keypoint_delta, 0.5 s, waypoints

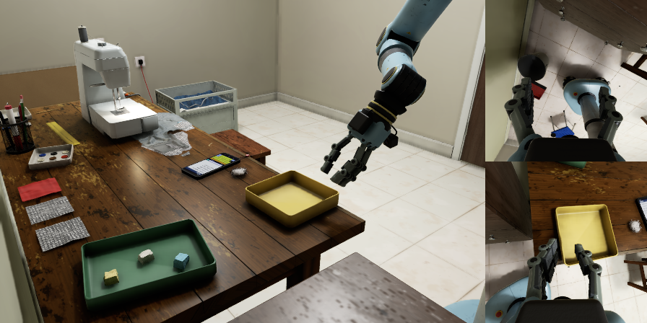R 184 377 747, -59 79 -14, -48 -21 85, 32. L 600 407 189, 0 100 0, -83 0 55, 104. Camera 470, -1 42 91, 100 2 0

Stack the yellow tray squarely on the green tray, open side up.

R475563484 L500500500
